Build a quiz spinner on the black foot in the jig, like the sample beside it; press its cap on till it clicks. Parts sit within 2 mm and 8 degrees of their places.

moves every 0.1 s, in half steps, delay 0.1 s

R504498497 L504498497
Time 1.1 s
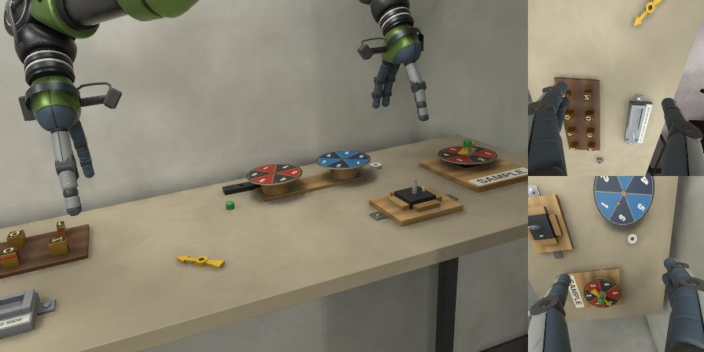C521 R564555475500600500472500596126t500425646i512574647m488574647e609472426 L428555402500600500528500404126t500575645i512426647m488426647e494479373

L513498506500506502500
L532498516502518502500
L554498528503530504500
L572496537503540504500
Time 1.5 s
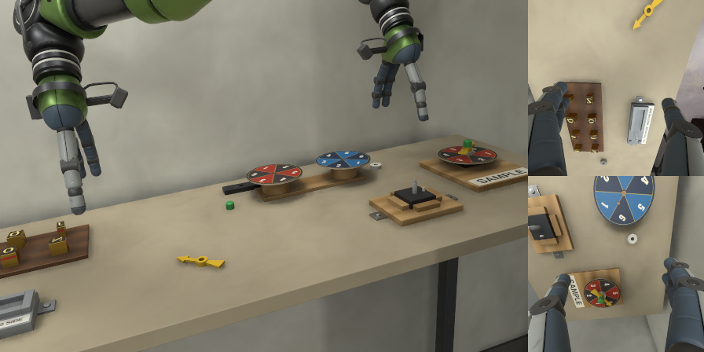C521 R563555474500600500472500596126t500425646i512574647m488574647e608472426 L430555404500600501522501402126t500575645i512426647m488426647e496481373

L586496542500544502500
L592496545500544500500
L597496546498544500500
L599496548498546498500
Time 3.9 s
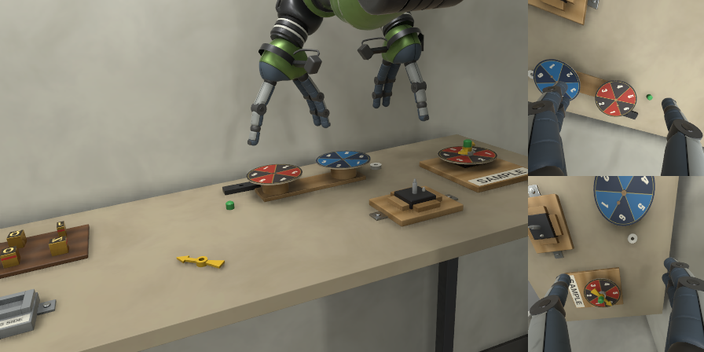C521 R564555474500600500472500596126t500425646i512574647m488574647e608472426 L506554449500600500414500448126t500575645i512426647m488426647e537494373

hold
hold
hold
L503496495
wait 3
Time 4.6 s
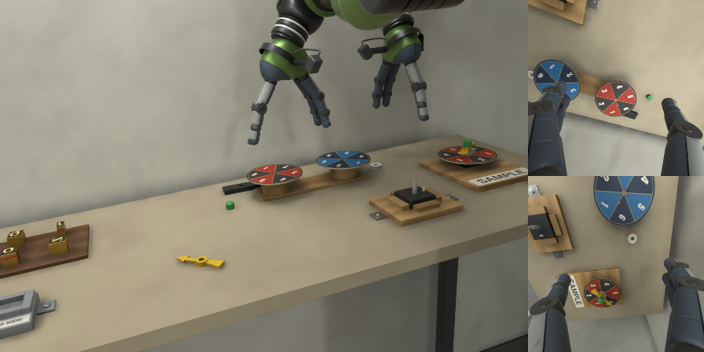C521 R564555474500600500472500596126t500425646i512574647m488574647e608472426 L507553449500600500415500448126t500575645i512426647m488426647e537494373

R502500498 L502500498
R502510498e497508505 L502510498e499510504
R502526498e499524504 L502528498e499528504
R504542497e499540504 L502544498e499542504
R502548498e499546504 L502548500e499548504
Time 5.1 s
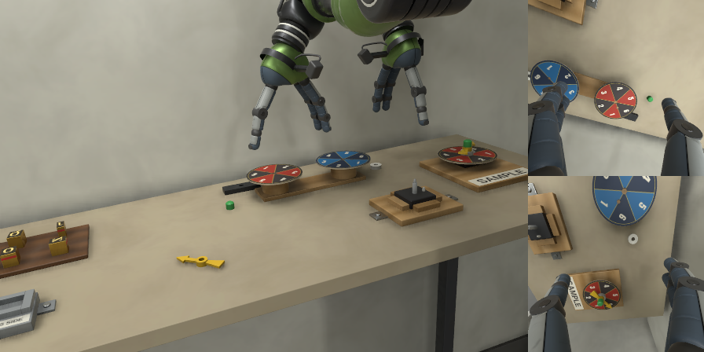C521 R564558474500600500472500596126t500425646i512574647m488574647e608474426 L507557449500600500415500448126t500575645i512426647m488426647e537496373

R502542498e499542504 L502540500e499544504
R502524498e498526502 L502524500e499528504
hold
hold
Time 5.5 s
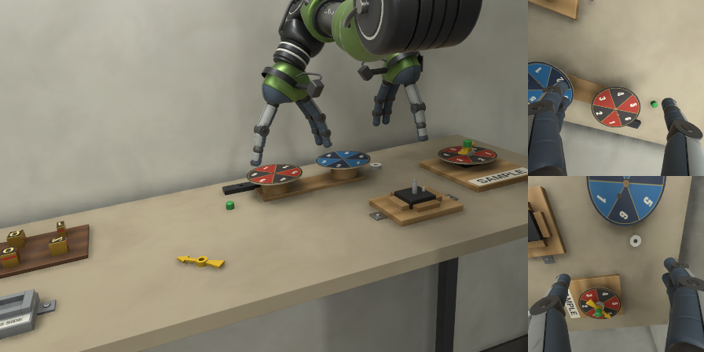C521 R564565475500600500472500596126t500425646i512574647m488574647e608482426 L507563449500600500415500448126t500575645i512426647m488426647e537504373

hold
R522498518507508505500 L485502517500492500500
R544496538512518508500 L469504539500484500500
R571492560516526511500 L457506553500478500500
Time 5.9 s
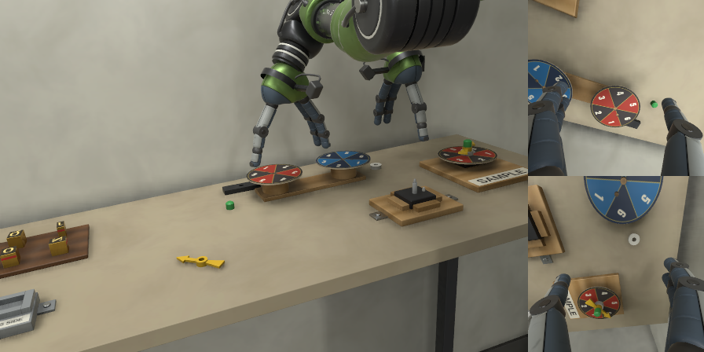C521 R565565476499600502474498597126t500425646i512574647m488574647e609483425 L505564451500600500416500446126t500575645i512426647m488426647e537504374

R588488566516530511500 L459508553500478500500
R601484568516532509500 L471514538500482500500
R606480563514532508500 L482520522
R607478559513530506500 L493520507
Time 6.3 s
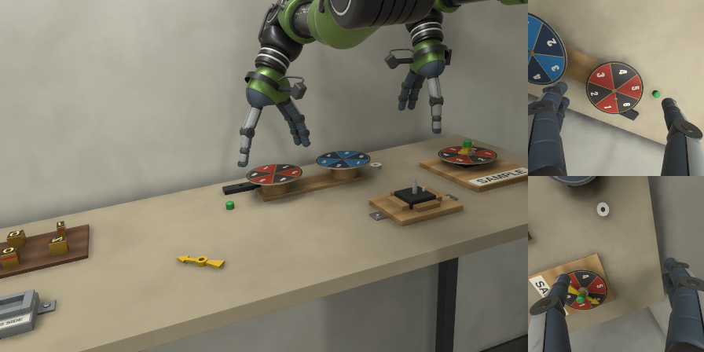C521 R580563488494599512493487599126t500425646i512574647m488574647e621490423 L498566460500600500423500436126t500575645i512426647m488426647e532498386

R604478555511528506500 L498516500
R593482547509524504500 L500510498
R576486536507520503500 L502508498
R547492521
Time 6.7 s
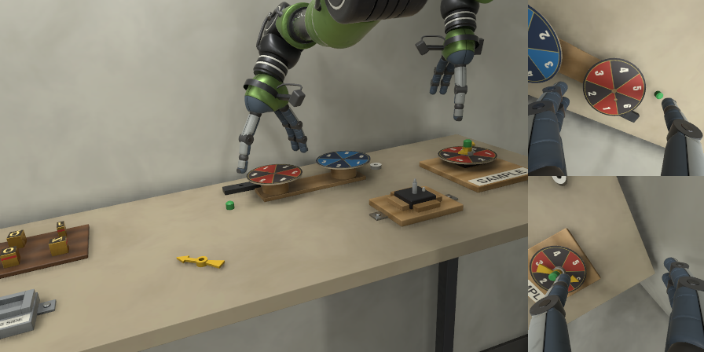C521 R599559499493598520511481598126t500425646i512574647m488574647e632493423 L498569460500600500424500435126t500575645i512426647m488426647e531496389

R522496508502506500500
hold
hold
hold
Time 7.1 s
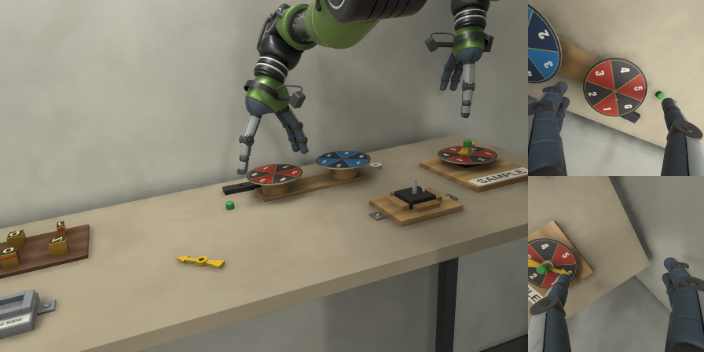C521 R602559500494598521514480597126t500425646i512574647m488574647e633493423 L498570460500600500424500436126t500575645i512426647m488426647e531496389

hold
L500512498500498500500
L500526500
L500534500
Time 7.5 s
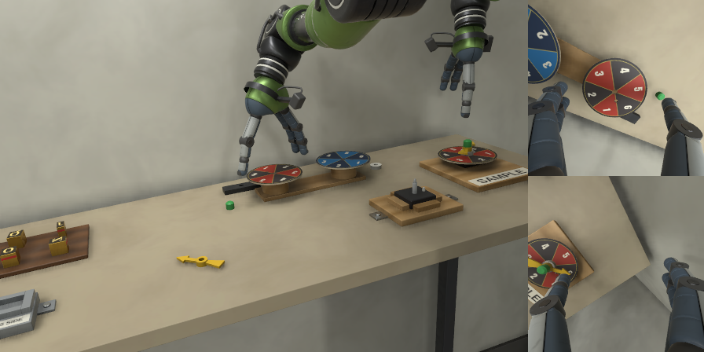C521 R602559500494598521514480597126t500425646i512574647m488574647e633493423 L498571460500600500424500435126t500575645i512426647m488426647e531496389

L500530500
L500526498
L502522498
hold
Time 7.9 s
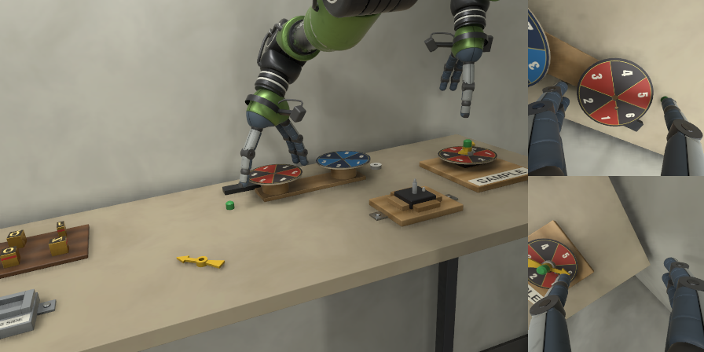C521 R602559500494598521514480597126t500425646i512574647m488574647e633493423 L498577461500600500424500435126t500575645i512426647m488426647e530494392

L502504498
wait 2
Lt500495500i500505500m500505500
hold
Lt500495500i500505500m500505500
Lt500496500i500504500m500504500
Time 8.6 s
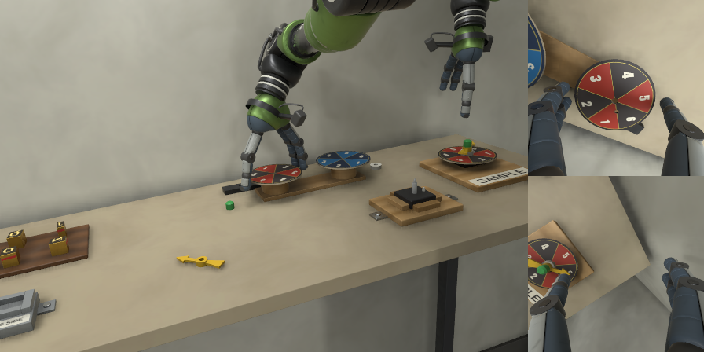C521 R602559500494598521514480597126t500425646i512574647m488574647e633493423 L498578461500600500424500435122t500570646i512431647m488431647e530494392

Lt500495500i500505500m500505500
hold
Lt500496500i500504500m500504500
Lt500496500i500504500m500504500
Lt500496500i500504500m500504500
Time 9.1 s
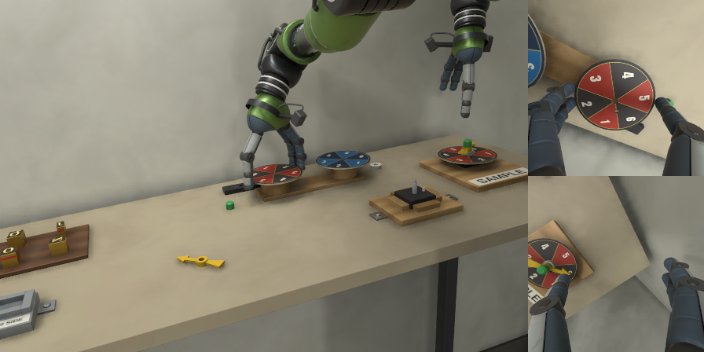C521 R602559500494598521514480597126t500425646i512574647m488574647e633493423 L498578461500600500424500435110t500564646i512437647m488437647e530494392

Lt500496500i500504500m500504500
Lt500501500i500504500m500504500
Lt500499500i500501500m500501500
Lt500495501i500502501m500502501
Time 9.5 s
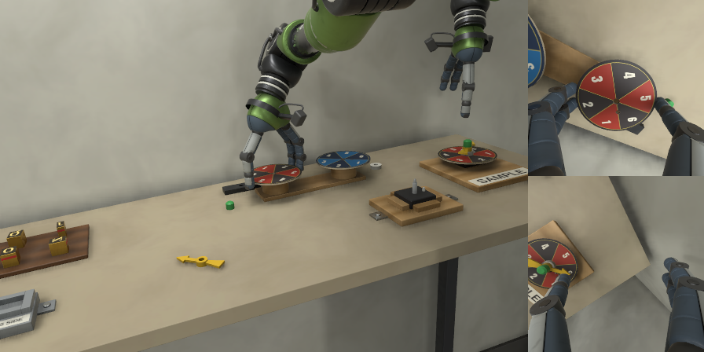C521 R602559500494598521514480597126t500425646i512574647m488574647e633493423 L498578461500600500424500435106t500563646i512441647m488441647e530494392

Lt500489502i500504501m500504501
L500494498i500506501m500506501
L500486498t500491501i500507501m500508501
L503478495500502500500i500508501
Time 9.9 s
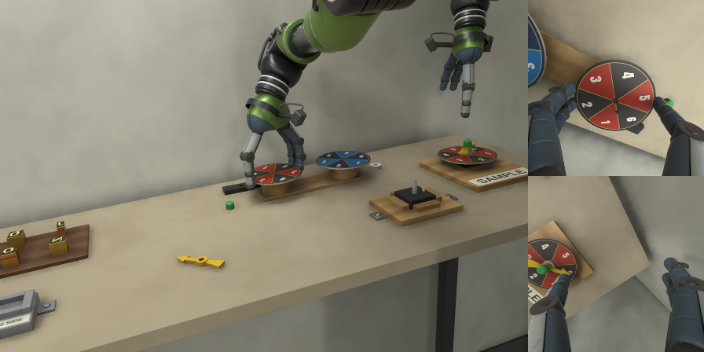C521 R602559500494598521514480597126t500425646i512574647m488574647e633493423 L498577461500600500424500435103t500560646i512440647m488440647e530494392

L507468495500508500500
L522468488500522500500
L539476478502540500500
L553486469500556500500
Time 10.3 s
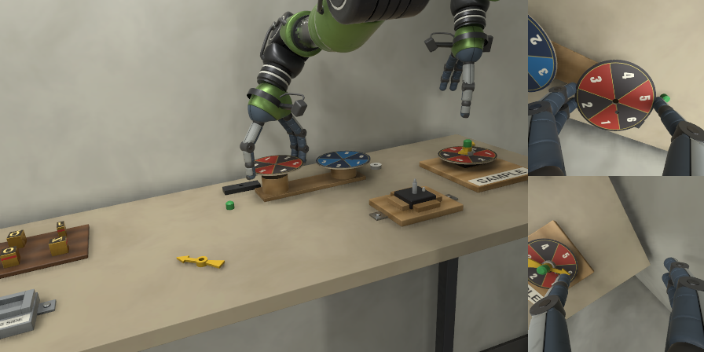C521 R602559500494598521514480597126t500425646i512574647m488574647e633493423 L500573460500600500419500441103t500560646i512440647m488440647e532496389

L561492466500564500500
L565492467500568500500
L565494467500568500500
L564494465500568500500
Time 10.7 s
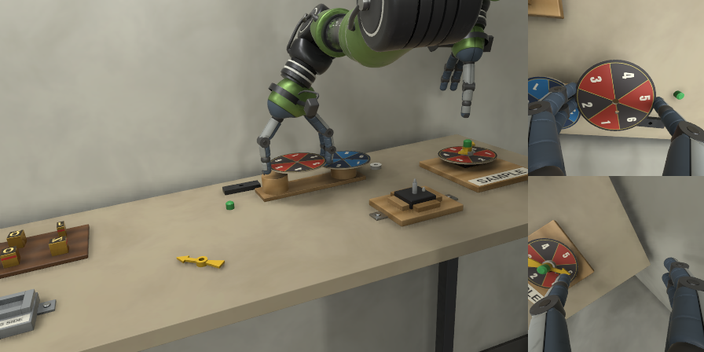C521 R602559500494598521514480597126t500425646i512574647m488574647e633493423 L510571454500600500403500476103t500560646i512440647m488440647e538503375

L564494465502568500500
L564494465502568500500
L565494467502568500500
L563494467500568500500
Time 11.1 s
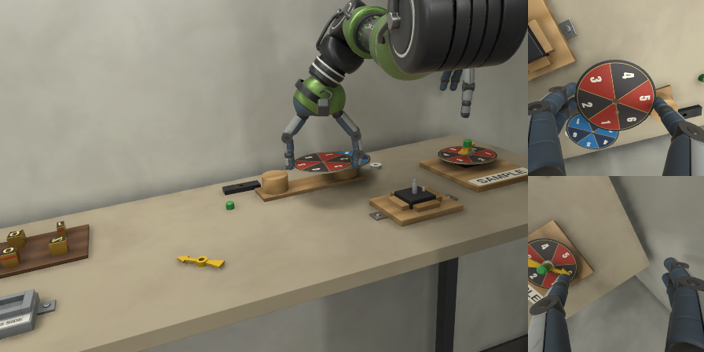C521 R602559500494598521514480597126t500425646i512574647m488574647e633493423 L522570448500600500402500518103t500560646i512440647m488440647e542508360

L563492465500568500500
L563492465500566500500
L564494465500566498500
L565494467500568498500
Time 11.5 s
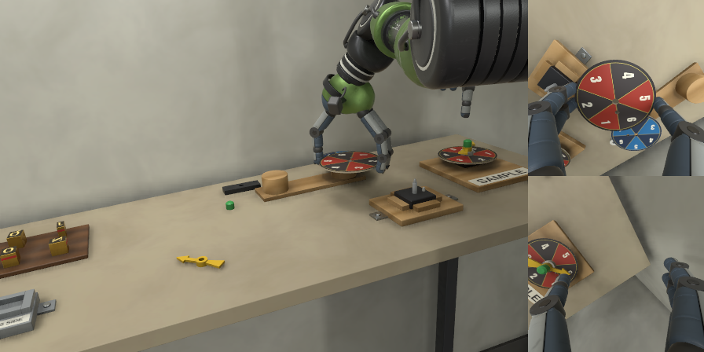C521 R602559500494598521514480597126t500425646i512574647m488574647e633493423 L533569443499600500418500557103t500560646i512440647m488440647e543509348

L564494465502568498500
L565494467502568500500
L563494465502568500500
L563494467500566500500
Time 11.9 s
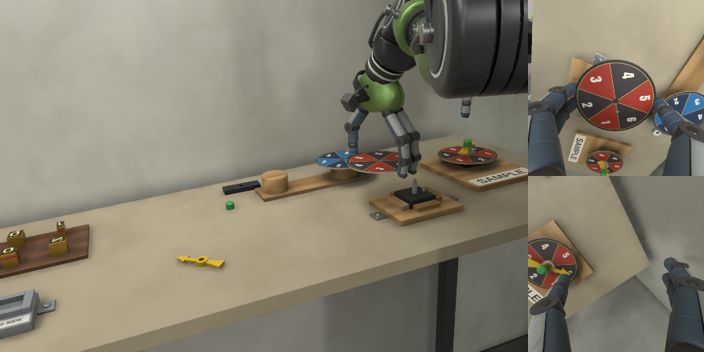C521 R602559500494598521514480597126t500425646i512574647m488574647e633493423 L545568437500600500448500585103t500560646i512440647m488440647e542509337

L561494468500564498500
L552500474500556498500
L537512481500540498500
L522522486500524498500
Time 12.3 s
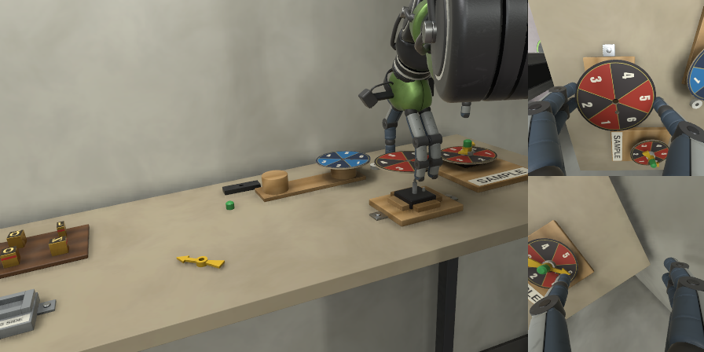C521 R602559500494598521514480597126t500425646i512574647m488574647e633493423 L555568432500600500483500599103t500560646i512440647m488440647e540509330

L511524492
L503518495
L502514498
hold
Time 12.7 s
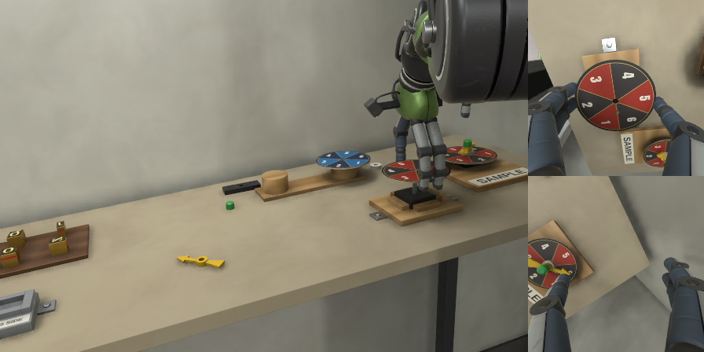C521 R602559500494598521514480597126t500425646i512574647m488574647e633493423 L557572431500600500490500600103t500560646i512440647m488440647e540509329

hold
L500500498
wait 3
L499502496502502502500
L497506493
L497510493
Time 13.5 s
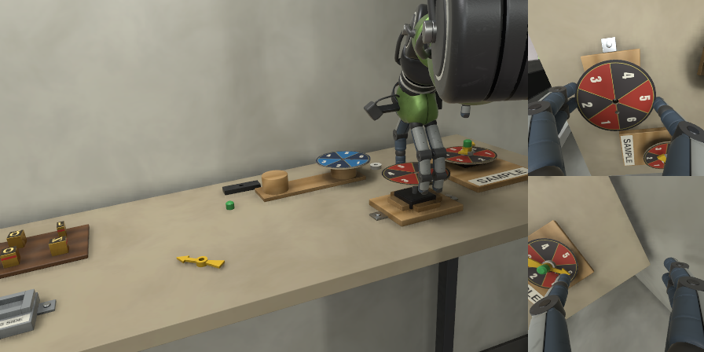C521 R602559500494598521514480597126t500425646i512574647m488574647e633493423 L557573431500600500490500600103t500560646i512440647m488440647e540509329

L499512494
L500512498
L502510498
hold
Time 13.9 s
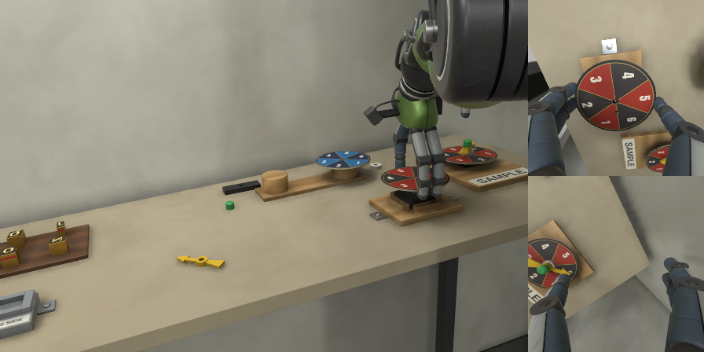C521 R602559500494598521514480597126t500425646i512574647m488574647e633493423 L556575430500600501491499600103t500560646i512440647m488440647e540508328

hold
L500498498
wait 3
L500502498500502502500
L500506498
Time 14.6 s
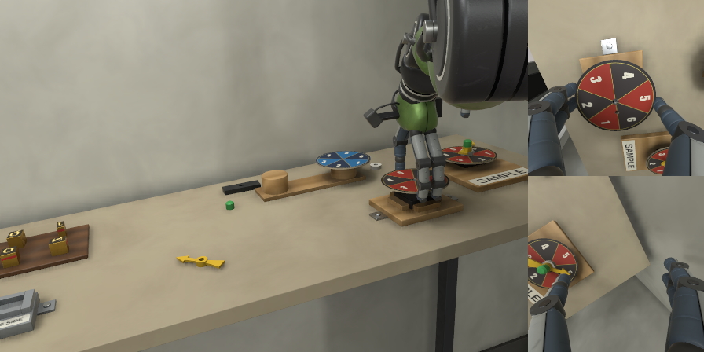C521 R602559500494598521514480597126t500425646i512574647m488574647e633493423 L556576430500600501491499600103t500560646i512440647m488440647e540508328

L502508498
L502506498
hold
hold
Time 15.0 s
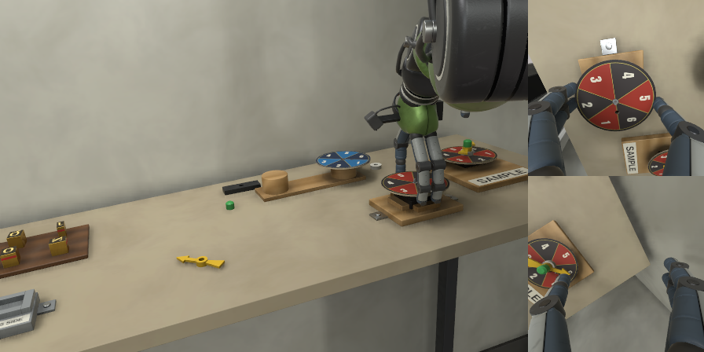C521 R602559500494598521514480597126t500425646i512574647m488574647e633493423 L556577430499600501492499600103t500560646i512441647m488440647e540508328

hold
L500506498
L502512498
L502516498
L502516500
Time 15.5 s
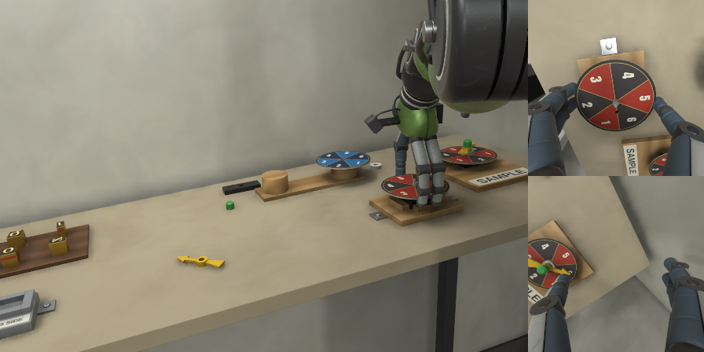C521 R602559500494598521514480597126t500425646i512574647m488574647e633493423 L556578430499600501492499600103t500560646i512441647m488440647e540509328

L500514500
L500510498
hold
hold
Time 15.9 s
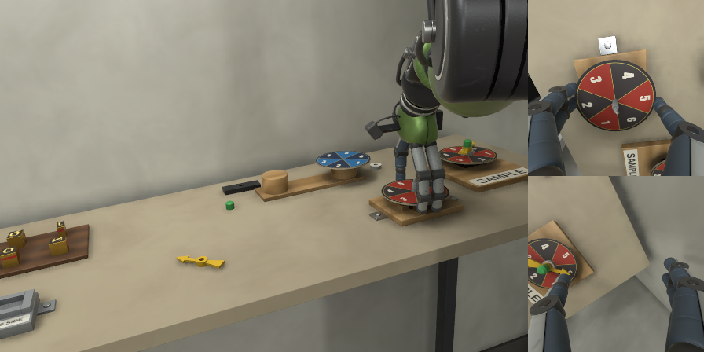C521 R602559500494598521514480597126t500425646i512574647m488574647e633493423 L556581430499600501492499600103t500560646i512441647m488440647e540509329

L502500498
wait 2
Lt500492501i500507501
Lt500496501i500504501m500504501
Lt500500502i500497501m500497501
Lt500508502i500491501m500491501
Lt500511501i500488500m500488500
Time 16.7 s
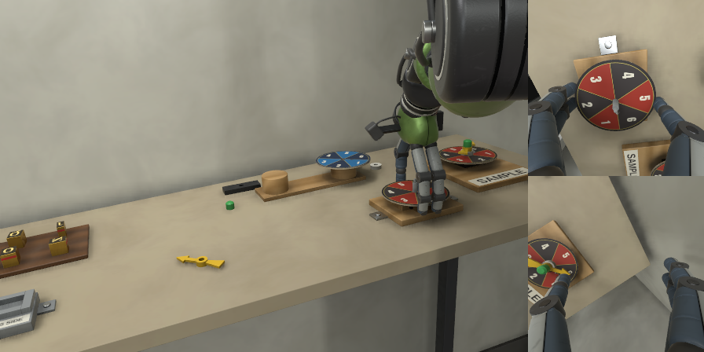C521 R602559500494598521514480597126t500425646i512574647m488574647e633493423 L556581430499600501492499600106t500561647i512438647m488438647e540509329

Lt500509499i500490499m500490499
Lt500508498i500494499m500494499
hold
hold
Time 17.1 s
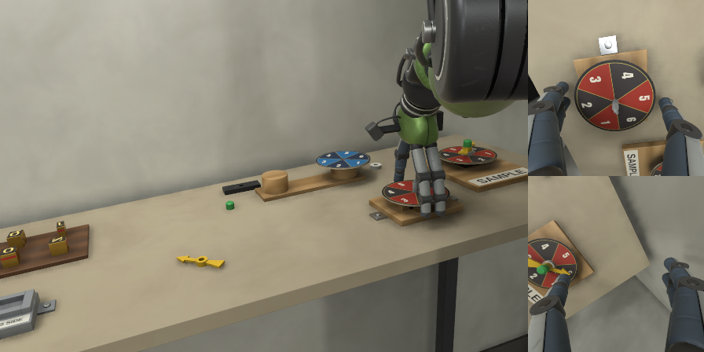C521 R602559500494598521514480597126t500425646i512574647m488574647e633493423 L556581430499600501492499600126t500573646i512427647m488426647e540509329

L500478498t500497500i500504500m500504500
L500458498t500488500i500512500m500512500
L500434500
L499426506500498502500t500490499i500511499m500511499
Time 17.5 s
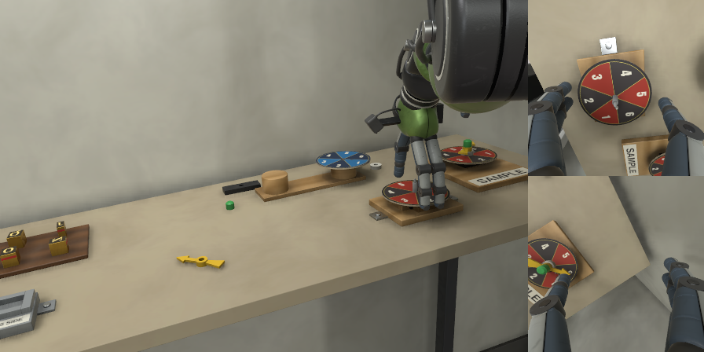C521 R602559500494598521514480597126t500425646i512574647m488574647e633493423 L556575430499600501492499600112t500565646i512436647m488436647e539508328

L498438529500492502500t500490499i500511499m500511499
L497460558500486500500t500489500i500511500m500511500
L497480578500482500500t500488500i500512500m500512500
L497492588500482500500t500488499i500513497m500513497
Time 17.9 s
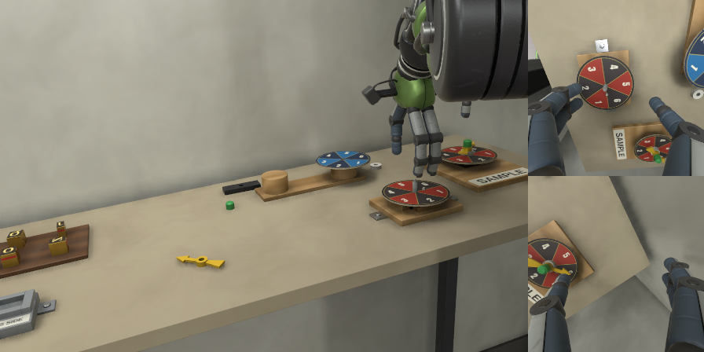C521 R602559500494598521514480597126t500425646i512574647m488574647e633493423 L556567438499600501485499599088t500553646i512449647m488448647e541509336

L495496589500480500500t500488495i500512494m500512494
L495498589500480500500t500488490i500513488m500513488
L495498587500480500500t500487485i500512487m500513487
L495498589502480500500t500488488i500511490m500511490
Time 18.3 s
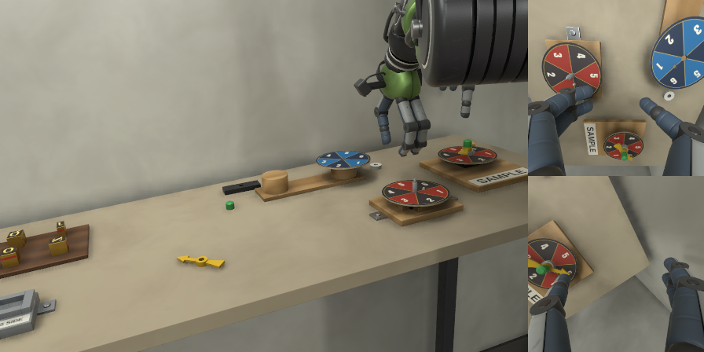C521 R602559500494598521514480597126t500425646i512574647m488574647e633493423 L555567453499600500475500597059t500539639i512464638m488464638e544509348

L495498589502480500500t500489493i500509495m500509495
L495498589502480500500t500500501i500499499m500499499
L495496589502480500500t500496498i500504499m500504499
L495498587502480500500t500498498i500501499m500501499
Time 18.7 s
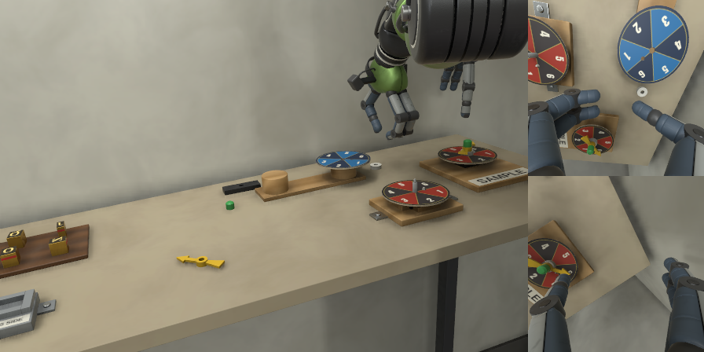C521 R602559500494598521514480597126t500425646i512574647m488574647e633493423 L554567469499600500463499593041t500530631i512472631m488472631e547507365

L495510576502484500500t500495497i500504499m500504499
L495526560500486500500t500498500i500502500m500502500
L497540535t500499500i500501500m500501500
L499548516t500501501
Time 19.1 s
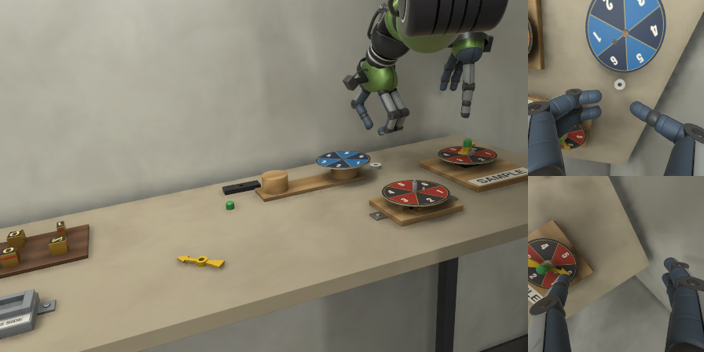C521 R602559500494598521514480597126t500425646i512574647m488574647e633493423 L553570482499600500454500589034t500526629i512475630m488475630e549501380

L500548502t500500501
L500540498
L499530496
L499522496
